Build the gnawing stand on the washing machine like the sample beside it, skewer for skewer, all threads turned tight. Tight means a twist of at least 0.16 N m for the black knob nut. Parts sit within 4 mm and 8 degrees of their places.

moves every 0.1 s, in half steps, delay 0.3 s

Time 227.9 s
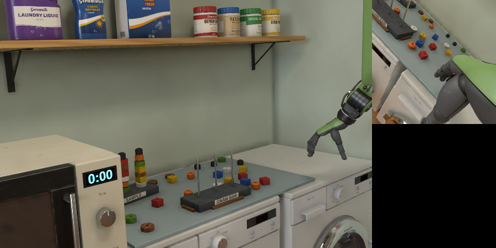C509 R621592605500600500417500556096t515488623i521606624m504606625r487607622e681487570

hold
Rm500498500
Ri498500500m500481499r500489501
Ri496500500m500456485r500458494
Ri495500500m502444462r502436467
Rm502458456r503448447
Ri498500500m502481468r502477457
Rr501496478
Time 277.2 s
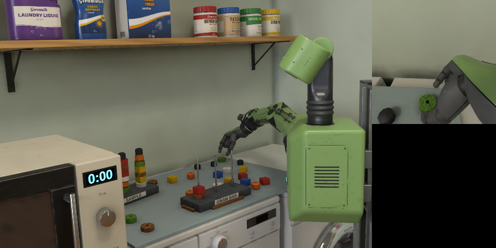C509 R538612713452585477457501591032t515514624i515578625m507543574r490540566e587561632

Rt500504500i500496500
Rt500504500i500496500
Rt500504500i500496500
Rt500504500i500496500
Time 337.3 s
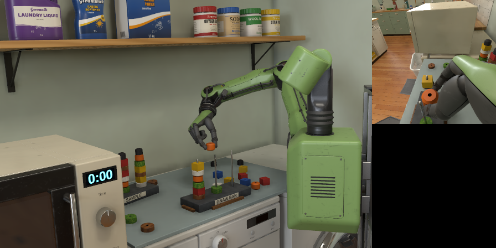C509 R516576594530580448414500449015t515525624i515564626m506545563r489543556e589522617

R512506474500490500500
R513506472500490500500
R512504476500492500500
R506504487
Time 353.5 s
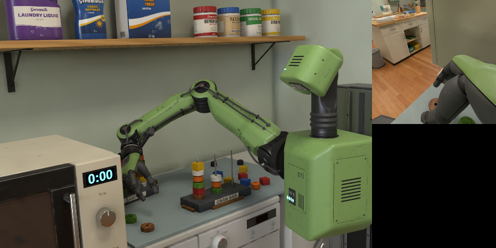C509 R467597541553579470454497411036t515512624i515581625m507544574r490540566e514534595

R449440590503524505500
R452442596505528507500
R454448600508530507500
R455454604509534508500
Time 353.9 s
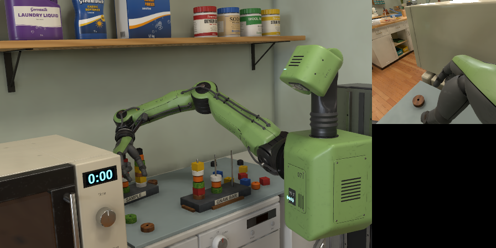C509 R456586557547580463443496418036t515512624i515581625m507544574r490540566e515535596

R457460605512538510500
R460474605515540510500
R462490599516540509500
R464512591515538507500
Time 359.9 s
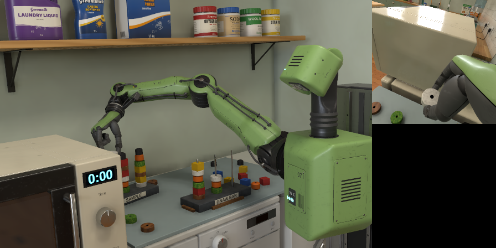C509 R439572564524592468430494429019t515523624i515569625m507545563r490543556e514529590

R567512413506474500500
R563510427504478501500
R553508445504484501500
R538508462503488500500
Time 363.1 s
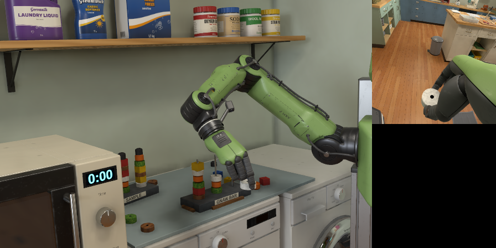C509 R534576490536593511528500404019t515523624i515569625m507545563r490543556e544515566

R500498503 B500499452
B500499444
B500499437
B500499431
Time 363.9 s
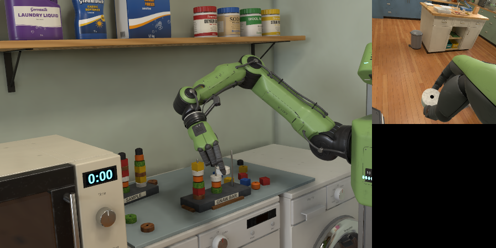C509 R521576526538593500499500400019t515523624i515569625m507545563r490543556e552515594

B499499422
B499499424
B499499428
B499499434
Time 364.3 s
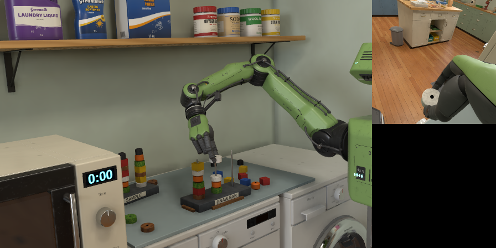C509 R519576558536593491475500403019t515523624i515569625m507545563r490543556e565515616

B499499442
B500499449
B500499457
B499499467
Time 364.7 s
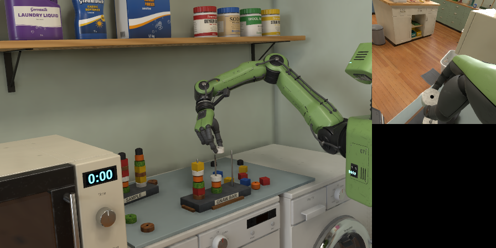C509 R524576586534593483455500411019t515523624i515569625m507545563r490543556e581515634

B499499478
B499499488
R500500497
hold
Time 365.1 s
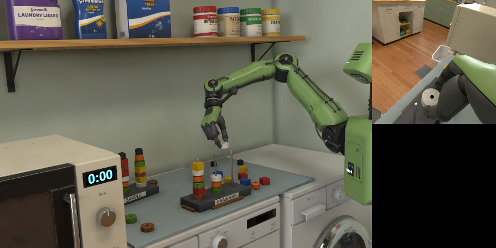C509 R529576601531593479445500417019t515523624i515569625m507545563r490543556e593515642

hold
hold
R501500498 B500500500
R501500496
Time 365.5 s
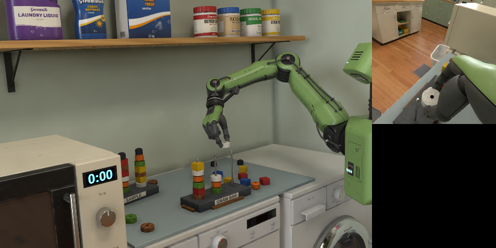C509 R530576603531593479444500417019t515523624i515569625m507545563r490543556e595515644

R501500496500502500500
R500500497
hold
hold
hold
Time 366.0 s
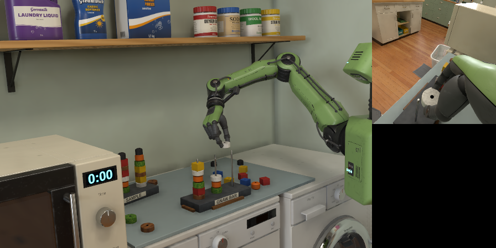C509 R530576602531593479443500418019t515523624i515569625m507545563r490543556e596515644

R512502492500494500500
R523504485500488500500
R526504485500486500500
R522504487500488500500
R512506492
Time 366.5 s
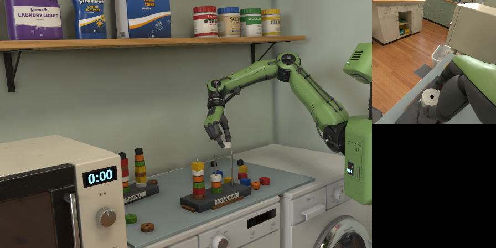C509 R531576601532593480446500416019t515523624i515569625m507545563r490543556e596515644

R505506497500496500500
R500506500
R500508500
R500510500500498500500
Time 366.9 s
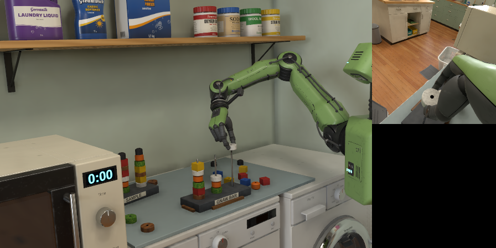C509 R535578599533593482452500413019t515523624i515569625m507545563r490543556e597514643

R500508500
R500504500
R500502500
hold
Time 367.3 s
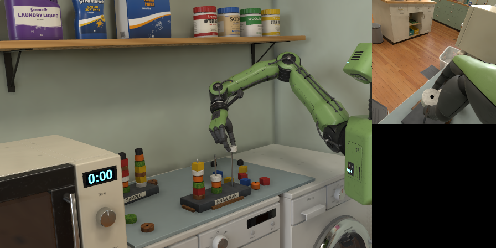C509 R535579599533593482453500412019t515523624i515569625m507545563r490543556e596515644

hold
R501520498500496500500
R501544498500492500500
R498560499500490500500
R498566499500492500500
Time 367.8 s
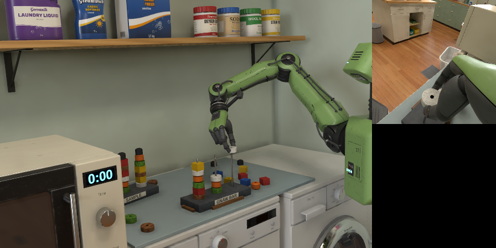C509 R535580599533593482453500412019t515523624i515569625m507545563r490543556e595515644

R500568500
R500568500500498500500
R500568500
R500564500500502500500
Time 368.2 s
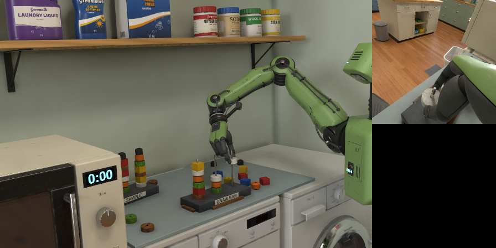C509 R535590599534593484458500409019t515523624i515569625m507545563r490543556e590519644

R498550499500506500500
R498536499
R501518498502502501500e496510502
Re496496502
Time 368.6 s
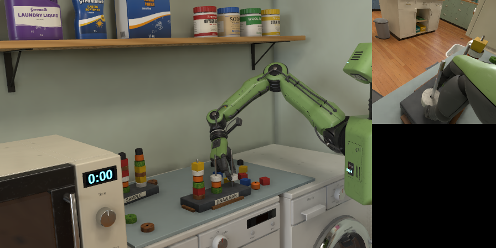C509 R535606599535593484459500409019t515523624i515569625m507545563r490543556e585525645

hold
R500502500
hold
hold
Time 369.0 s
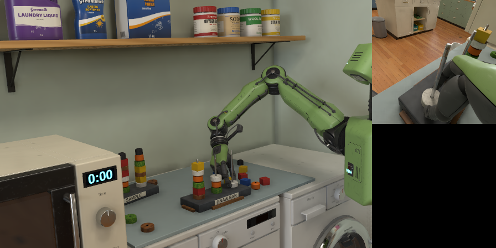C509 R535611599534593484457500410019t515523624i515569625m507545563r490543556e584527646

Rt500508498i502491498
R501500498t500501500i500499500
Rt500498500i500502500
R500498500t500498500i499503500
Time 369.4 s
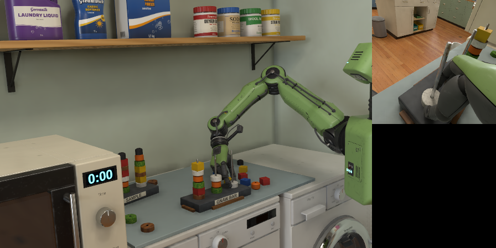C509 R535611599534593484457500410019t515523624i515569625m507545563r490543556e584527646

R500480500500498500500t500497500i500504500
R499460502497496500500t500493500i500508500m500499503r500499502
R494456510494500500500t500495500m500500506r500499505
R487464521490508502500m500498507r500499506
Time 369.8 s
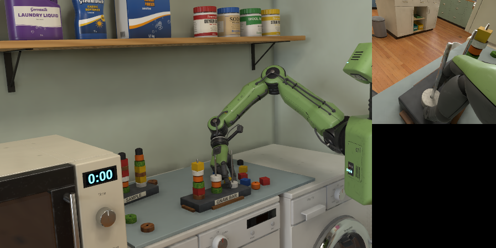C509 R535611599534593484457500410023t515520624i514571625m507545563r490543556e584527646

R481482534489512498500m499500506r500499506
R481498547490516494500m499500505r500499505
R485514561490518484500r500499504
R493524576491518477500m500500502
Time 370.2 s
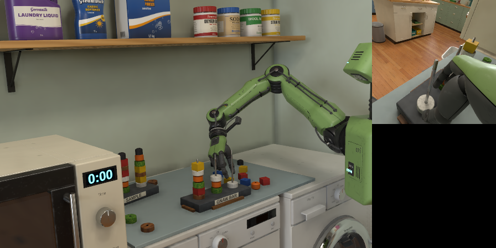C509 R533602602533592478455495411031t514515624i514579625m507543569r490542561e587526648

R499528587491518474500m500500501
R504526585491518474500
R507520569494516479500m500500501
R505514549496512486500
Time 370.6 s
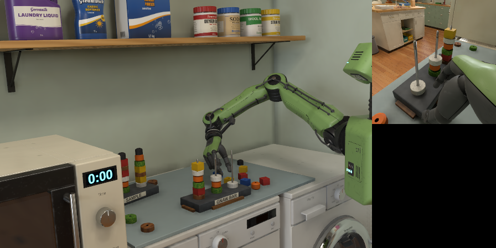C509 R531606616541585467443495418031t515515624i515579625m506544573r490540566e588535654

R503506524
hold
hold
R498500499
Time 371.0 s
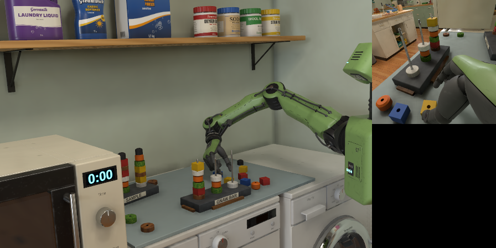C509 R532609629547577458434500425031t515515624i515579625m506543574r490540566e588543658

hold
hold
hold
R500500500
hold
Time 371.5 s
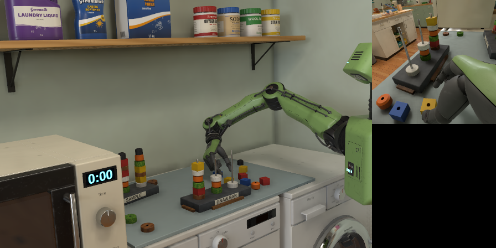C509 R532609630548577458434500425031t515515624i515579625m506543574r490540566e588544658

hold
R508518497497502497500t500505500i500495500
R515538495495504496500
R511544496497506497500i500495500
R506536500498508499500t500504500i500494500
R501520498t500504500
Ri500494500
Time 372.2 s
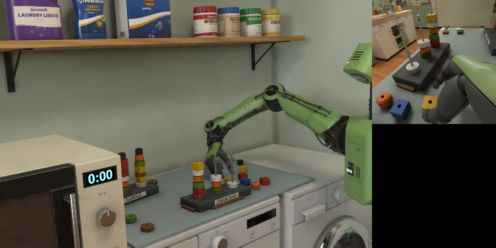C509 R534613629548576456433500426027t515518624i515576625m506543574r490540566e588546659

Rt500504500i500494500
Rt500504500i500494500
Rt500504500i500494500
Rt501500500i500498500
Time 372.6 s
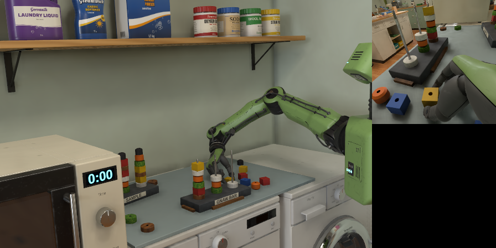C509 R535618629547575454430500429020t515522624i515571626m506543574r490540566e589549661

R500500500t501506499i501492498m500500499r500500499
Rt501513497i502486496m500500497r500500497
Rt501518495i503483494
Rm500500497r500500497
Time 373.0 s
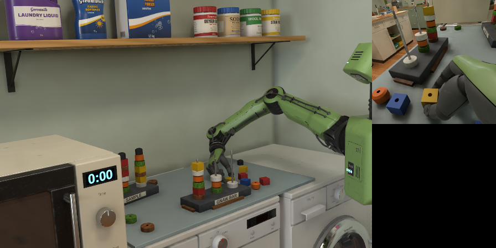C509 R535618629547575454430500428016t515524625i515566626m506543574r490540566e589548661

Rt501519495i503483495m500500497r500500497
Rt501518495i502483495m500500497
R500496500m500500497r500500497
R498476499500494500500
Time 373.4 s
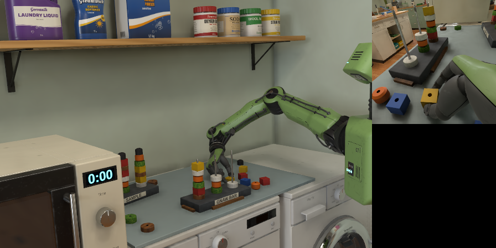C509 R535618629547575454430500428013t515526624i516564625m506544571r490540563e589548661

R497454492500490500500m500500497r500501497
R491438477
R487430460500502500500m500500497r500501498
R484428444498510499500
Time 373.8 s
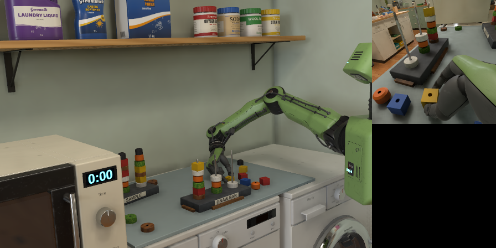C509 R535618629547575454431500428013t515526624i515564626m506544568r490541560e589548660

R484430433498516499500m500501498r500501499
R487438436500518500500
R489446446500516500500
R493458459500512500500
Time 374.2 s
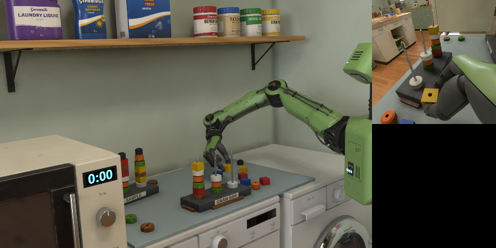C509 R532602621548575454431500428013t515526624i515565626m506544565r490542557e590540658

R496470470500510500500
R497484485
hold
hold
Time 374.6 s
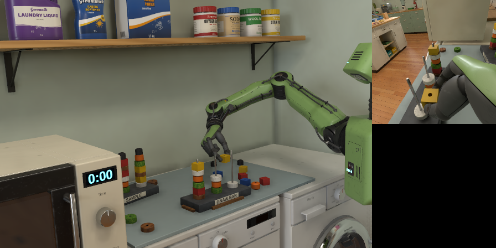C509 R529590609542575450423501436014t515526624i515565626m506545564r490542556e594533656

hold
R500496500
R500482500e502484501
R500464500e502466501
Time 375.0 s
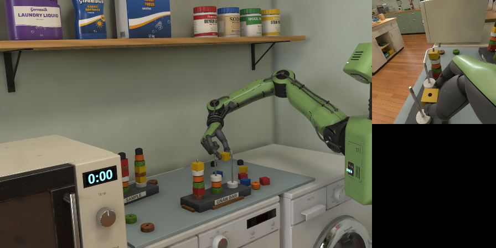C509 R529588607541575449422500438014t515526624i515565626m506545563r490542556e595531656

R501454498e500456500
R501456498e500456500
R498462499e499460502
R498476499e499472502
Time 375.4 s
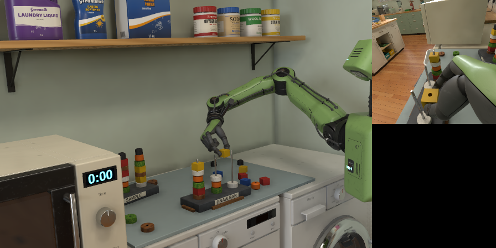C509 R529585607541575449422500438014t515526624i515565626m506545564r490542556e595528656

R500492500
hold
hold
hold
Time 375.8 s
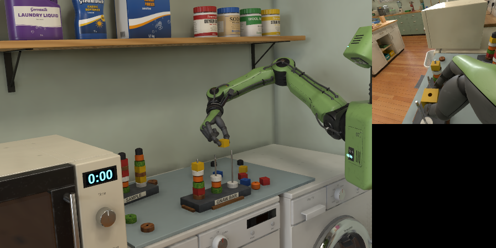C509 R529576607541576449422500438014t515526624i515565626m506545563r490542556e595519656

hold
R513500482500494500500
R527504465500490500500
R527504462500490500500
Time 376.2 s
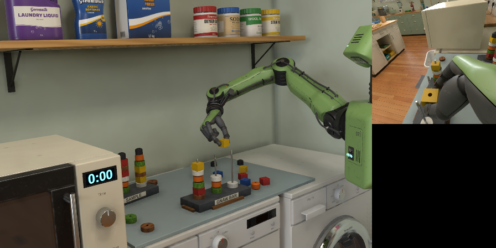C509 R529576607541575449422500438014t515526624i515565626m506545563r490542556e595519656

R522504471500492500500
R513504485
R505506494499498502500
R500506500
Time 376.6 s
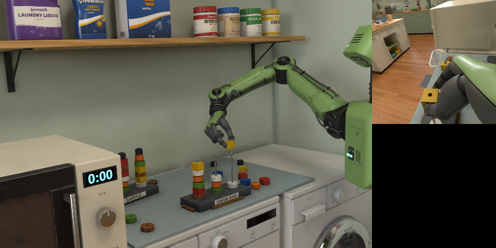C509 R534577601544575452426500433014t515526624i515565626m506545563r490542556e595518656

R500508500500500500500
R500508500
R500508500
R500506500
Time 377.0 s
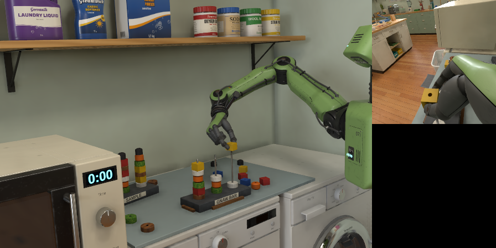C509 R535578600545575452427500432014t515526624i515565626m506545563r490542556e596518656

hold
hold
hold
hold
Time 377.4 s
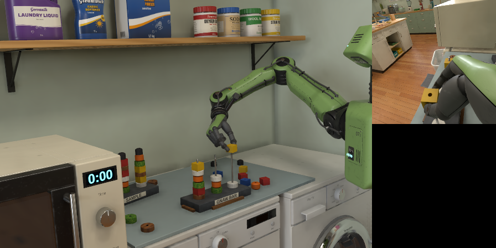C509 R535580600545575452427500432014t515526624i515565626m506545563r490542556e595519656

R500518500
R500538500
R500552500500502500500
R500558500500504500500
R500562500500506500500
R500562500500508500500
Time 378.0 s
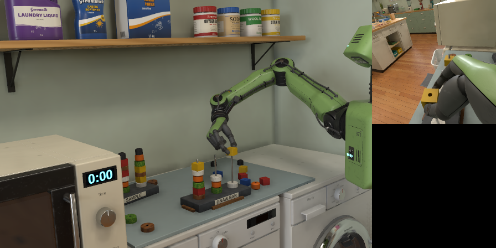C509 R535584600545575452427500432014t515526624i515565626m506545563r490542556e594521656

R500558500500510500500
R500554500500512500500
R500544500502510501500
R500530500502508501500
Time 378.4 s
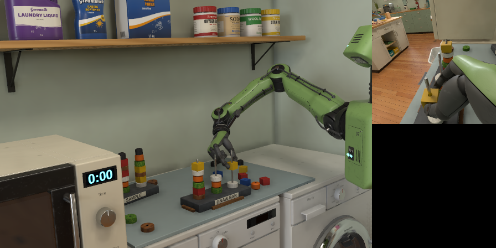C509 R535597600543575450424500435014t515526624i515565626m506545563r490542556e592527658

R500516500498508499500
R500506500495508496500
R500500503494508495500
R500500503495506496500
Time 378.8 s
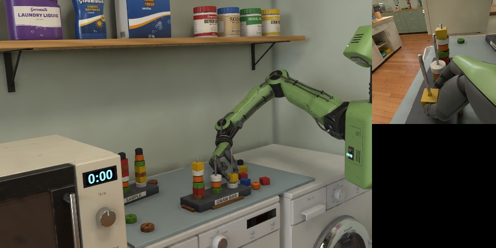C509 R535606600539575447419500441014t515526624i515565626m506545563r490542556e592532660

R500500500
hold
hold
hold
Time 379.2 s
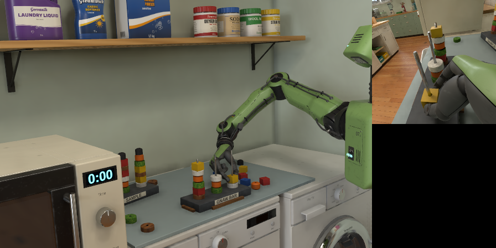C509 R535607600538572442416500445014t515526624i515565626m506545563r490542556e593534662

Rt500509498i501491498
Rt500499500i500499500
Rt500498500i500501500
R500496500t500497500i500502500
R500478500500494500500t500497500i500504500
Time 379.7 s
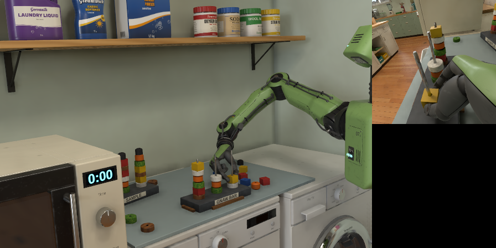C509 R535607600538572442416500445014t515526624i515565626m506545563r490542556e593535662

R497458500500490500500t500493500i500510500m500500502r500499502
R493454502499494502500t500487500i500515499m500499505r500499505
R487462510498500506500t500491500m500500506r500499505
R473474522495508512500m500500506r500499506
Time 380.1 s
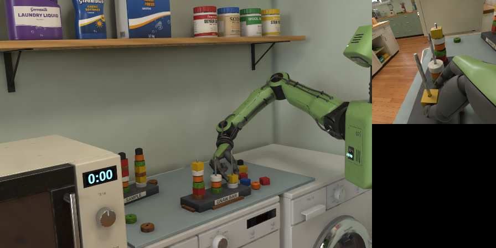C509 R535605600539572442417500444019t515523624i515567626m506545563r490542556e593533662

R460482534493518518500i500502500m500500506r500499505
R440490546492530525500t500499500
R426494552492542530500
R416498557494550534500r500500501
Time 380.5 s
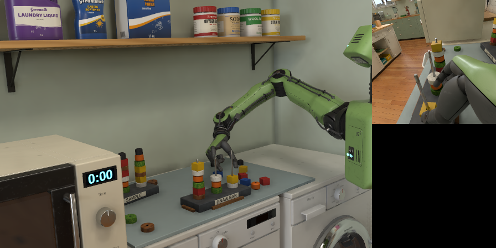C509 R531597602536573441418495444036t515512624i515582625m506544570r490541562e595532662

R417500560496554536500
R421500561498558536500
R428500559500560534500
R438498560501562533500
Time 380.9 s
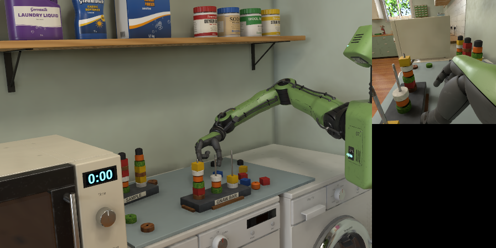C509 R515596613502573432408474470037t515511624i515582625m506544574r490540565e601542668

R445494561501562530500
R452490562501564527500
R458486564500566524500
R461480564500566518500
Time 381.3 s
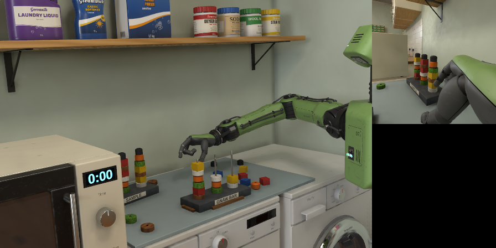C509 R497595627455567441413451510037t515511624i515582625m506544574r490540566e608559671

R458478564499568510500
R452476565496568499500
R447474562492564485500
R444474552487552473500
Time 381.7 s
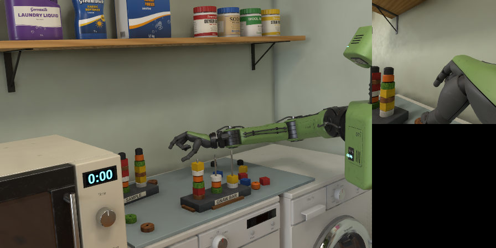C509 R488592640425558467434438543037t515511624i515582625m506544574r490540566e609584668

R451478539480540465500
R459494517476528461500
R461514493471516460500
R463544466469506460500
